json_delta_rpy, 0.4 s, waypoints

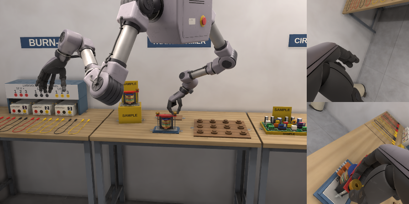R 297 -420 121, -1 -1 -100, 77 64 -1, 16, tips 14 31 124, 22 63 125, 5 61 124, -12 43 56, -28 40 51. L 361 395 415, -16 28 -95, -99 -2 16, 96, tips 15 12 123, 26 -105 124, 5 -106 125, -16 -106 122, -40 -102 103. Base. Camera -731 1126 686, 59 -76 -26, -79 -61 -2

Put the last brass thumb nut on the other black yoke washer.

{"right": {"position": {"x": 0.5, "y": 1.4, "z": -1.0}, "rotation": {"roll": 0.3, "pitch": -0.6, "yaw": -40.5}, "grip": 0.02, "thumb": {"thumb_x": 2.9, "thumb_y": 15.7, "thumb_z": -4.4}, "index": {"index_x": -1.0, "index_y": -8.5, "index_z": -2.2}, "middle": {"middle_x": 0.0, "middle_y": -6.2, "middle_z": -2.5}, "ring": {"ring_x": 0.1, "ring_y": 0.1, "ring_z": 0.0}, "little": {"little_x": 0.4, "little_y": -0.7, "little_z": 0.5}}, "left": {"position": {"x": -0.2, "y": 0.2, "z": 0.1}, "rotation": {"roll": 0.1, "pitch": 0.0, "yaw": 0.0}}, "base": {"forward": -0.1, "left": 0.0, "turn_left": 0.0}}
